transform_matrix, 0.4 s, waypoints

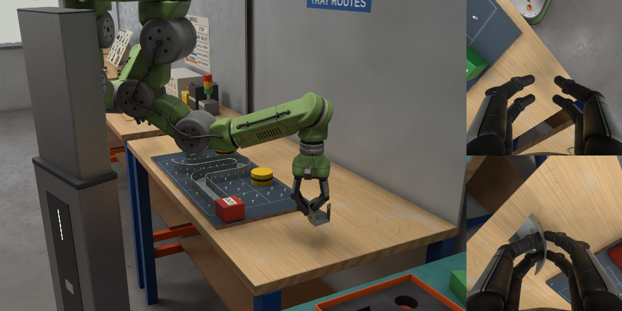R 265 -508 918, 0 0 -100, -56 83 0, 0, tips 18 -7 146, 18 6 146, -18 7 146, -18 -6 146. L 391 416 946, 0 0 -100, -50 87 0, 30, tips 18 23 146, 18 -23 147, -18 -23 147, -18 23 147. Base. Camera -660 -1224 1475, 64 69 -34, 73 -68 -2
right matrix: -0.829 -0.559 -0.003 0.265 -0.559 0.829 -0.001 -0.508 0.003 0.001 -1.000 0.918; gripper: 0.000; thumb: 0.018 -0.007 0.146; index: 0.018 0.006 0.146; middle: -0.018 0.007 0.146; ring: -0.018 -0.006 0.146
left matrix: -0.868 -0.497 -0.001 0.391 -0.497 0.868 0.004 0.416 -0.001 0.004 -1.000 0.946; gripper: 0.030; thumb: 0.018 0.023 0.146; index: 0.018 -0.023 0.147; middle: -0.018 -0.023 0.147; ring: -0.018 0.023 0.147
base: 0.000 0.000 0.000

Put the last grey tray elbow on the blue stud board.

right matrix: -0.842 -0.539 0.004 0.360 -0.539 0.842 -0.001 -0.409 -0.003 -0.003 -1.000 0.918; thumb: 0.018 0.014 0.134; index: 0.018 -0.024 0.127; middle: -0.018 -0.023 0.127; ring: -0.018 0.024 0.126
left matrix: -0.868 -0.497 -0.001 0.391 -0.497 0.868 0.002 0.416 0.000 0.002 -1.000 0.946; middle: -0.018 -0.023 0.146
